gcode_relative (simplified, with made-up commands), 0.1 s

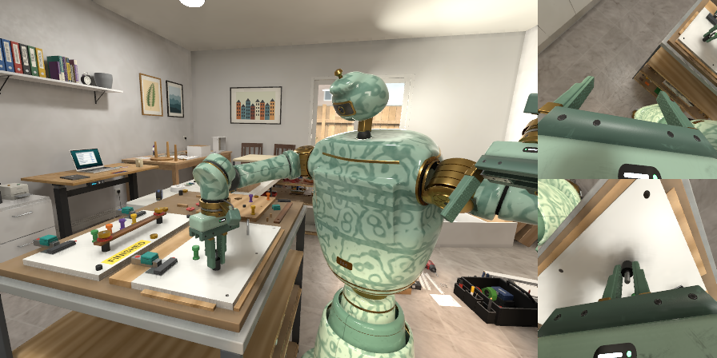R 554 -74 62, 0 0 -100, 97 25 0, 18. L 369 372 254, 54 -22 -81, -38 -92 -1, 110. Base. Camera 798 458 376, -58 -79 -20, -81 59 2

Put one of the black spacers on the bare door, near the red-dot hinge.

T1 G91 G1 X0.3 Y0.1 Z-0.8 A0.0 B0.0 C0.0 S0.2
